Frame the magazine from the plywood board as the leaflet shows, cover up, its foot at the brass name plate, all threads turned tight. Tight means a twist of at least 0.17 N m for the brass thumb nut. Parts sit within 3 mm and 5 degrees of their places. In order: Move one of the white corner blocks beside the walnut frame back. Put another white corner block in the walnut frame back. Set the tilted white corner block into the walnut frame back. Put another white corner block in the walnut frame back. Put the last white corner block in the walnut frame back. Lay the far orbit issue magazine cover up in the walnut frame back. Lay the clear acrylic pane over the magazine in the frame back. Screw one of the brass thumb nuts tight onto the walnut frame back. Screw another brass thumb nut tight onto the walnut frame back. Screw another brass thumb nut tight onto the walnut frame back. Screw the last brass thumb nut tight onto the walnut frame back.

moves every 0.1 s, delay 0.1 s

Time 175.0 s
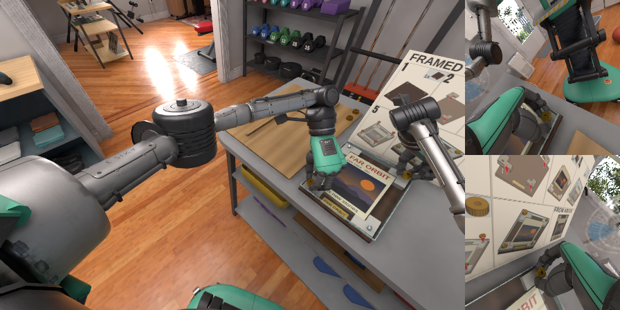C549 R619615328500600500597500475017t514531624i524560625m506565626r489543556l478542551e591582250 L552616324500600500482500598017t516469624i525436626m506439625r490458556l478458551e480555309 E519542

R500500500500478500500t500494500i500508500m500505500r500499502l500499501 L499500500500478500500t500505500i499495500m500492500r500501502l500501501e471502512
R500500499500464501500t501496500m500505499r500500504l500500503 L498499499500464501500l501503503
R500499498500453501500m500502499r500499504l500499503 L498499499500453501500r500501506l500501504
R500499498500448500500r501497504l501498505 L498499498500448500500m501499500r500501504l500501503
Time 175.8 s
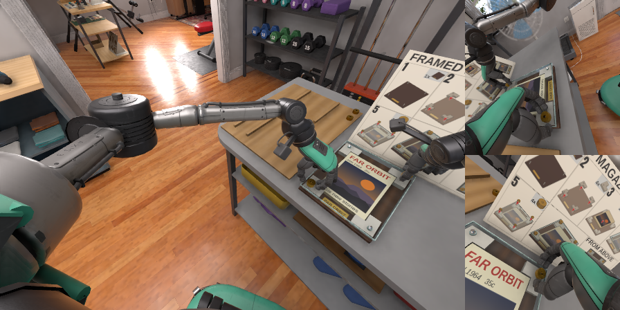C549 R619616328500600499566501575029t515525624i524569625m506569625r490540563l478540557e610579224 L551616324499600500404499528028t515475624i524431625m507432625r490460563l479461558e447554317 E519542

R501499499501458500500 L500499498500457500500r500500502
R502499499501457501500r500500502l501500501 L499500498499457500500r500500502
R502499500500454501500 L500501499500454500500
R503499500500451501500 L501501500500450500500
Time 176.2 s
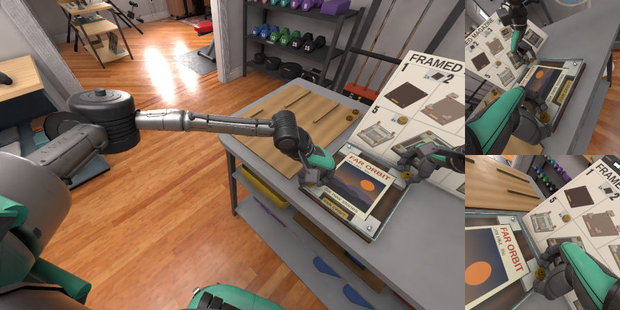C549 R619616328500600499518501598029t515525624i524569625m506569625r490540565l478540559e613575220 L551616323499600500403499476028t515475624i524432625m507432625r490460565l479461560e444554317 E519542

R502499501501449501500l500499501 L501500500500448501500
R502499501501448501500 L501500500500447501500e534515495
R501499501500447501500 L501500500501447501500
R500499501500449501500 L501501500501449502500
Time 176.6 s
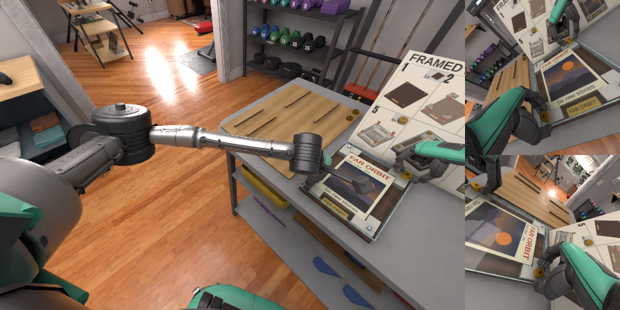C549 R619616328500600500449501586029t515525624i524569625m506569625r490540566l479539560e614572228 L551616323501600499443499418028t516475624i524432625m507432625r490460566l479461560e452560315 E519542

R499499501500458500500 L500500500500457502500
R499499500500470500500 L500500499500469502500e529506490
R499499500500484500500 L499500499500484502500
hold
